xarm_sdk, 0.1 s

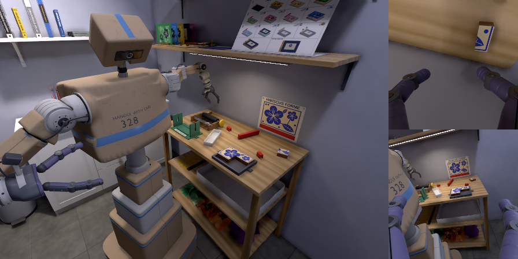R 262 -318 336, 20 98 -7, 95 -21 -24, 126, tips 0 -74 146, 0 74 147. L -9 818 123, 23 30 -93, -97 8 -21, 65, tips 0 41 146, 0 -41 146. Base. Camera 717 -468 634, -52 72 -46, 81 58 -1
right.set_servo_cartesian([262.0, -318.5, 335.9, -106.1, -75.3, 3.8])
right.set_gripper_position(850)
right.move_thumb(0.0, -74.4, 146.1)
right.move_index(0.0, 73.6, 146.7)
left.set_servo_cartesian([-8.8, 817.8, 122.8, -167.2, 18.2, -90.9])
left.set_gripper_position(440)
left.move_thumb(0.0, 41.2, 145.7)
left.move_index(0.0, -40.6, 146.4)
base.move(0.0, 0.0, 0.0)

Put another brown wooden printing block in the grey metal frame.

right.set_servo_cartesian([261.8, -318.6, 335.9, -106.0, -75.4, 3.7])
left.set_servo_cartesian([-11.3, 818.3, 123.4, -168.0, 18.4, -91.4])
left.set_gripper_position(445)
left.move_thumb(0.0, 41.4, 145.7)
left.move_index(0.0, -41.6, 146.4)
